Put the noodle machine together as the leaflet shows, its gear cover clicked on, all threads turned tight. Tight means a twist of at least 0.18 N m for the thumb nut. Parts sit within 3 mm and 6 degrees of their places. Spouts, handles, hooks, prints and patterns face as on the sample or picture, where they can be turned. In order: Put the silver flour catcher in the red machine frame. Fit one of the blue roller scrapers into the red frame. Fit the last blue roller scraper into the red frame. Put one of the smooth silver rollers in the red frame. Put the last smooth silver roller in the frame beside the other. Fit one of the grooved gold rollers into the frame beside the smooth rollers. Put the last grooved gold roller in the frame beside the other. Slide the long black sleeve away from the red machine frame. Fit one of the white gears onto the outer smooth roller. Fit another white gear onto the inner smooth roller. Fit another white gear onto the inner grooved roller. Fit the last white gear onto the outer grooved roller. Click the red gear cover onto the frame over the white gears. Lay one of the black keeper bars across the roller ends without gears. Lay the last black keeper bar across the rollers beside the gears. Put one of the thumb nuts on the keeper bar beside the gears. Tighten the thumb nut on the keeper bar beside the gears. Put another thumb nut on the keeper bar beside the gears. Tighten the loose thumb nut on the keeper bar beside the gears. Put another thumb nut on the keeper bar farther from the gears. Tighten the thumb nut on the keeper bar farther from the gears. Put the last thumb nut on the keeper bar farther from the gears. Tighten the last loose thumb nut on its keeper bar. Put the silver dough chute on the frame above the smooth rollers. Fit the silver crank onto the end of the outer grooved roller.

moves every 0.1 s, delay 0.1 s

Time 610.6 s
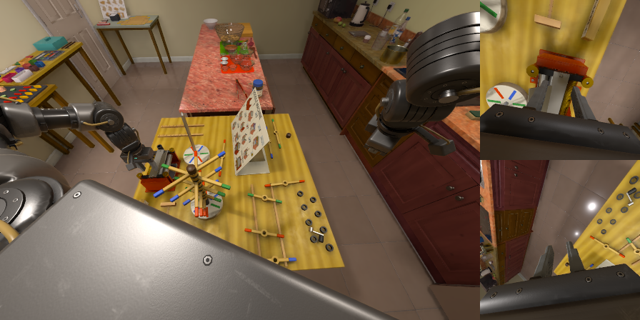C554 R603586326543586527440550437026e612494274 L400653351500600500400500496045e365552314 E522554

L500498500
hold
hold
L507495501501507499500
L515490503501515499500
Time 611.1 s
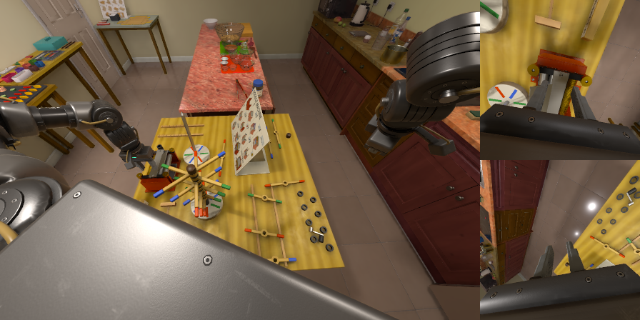C554 R603586326543586527440550437026e612494274 L401652351500600500400500498045e365551313 E522554

L523485505502524498500
L528482506502530498500
L531479507503533498500
L533478508504535498500
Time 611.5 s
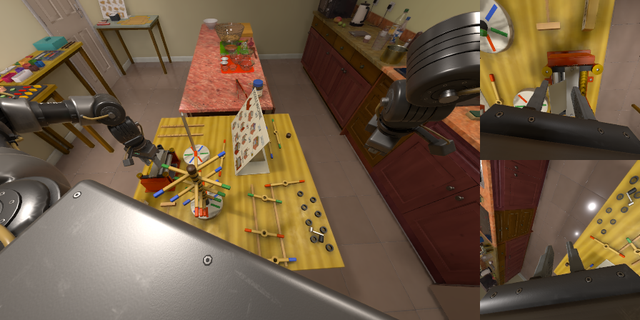C554 R603586326543586527440550437026e612494274 L409646353503600502404502529045e366551315 E522554

L532478507504535499500
Re500500500 L532478507504535499500e511490515
L532478507504535499500
L533478508505535499500
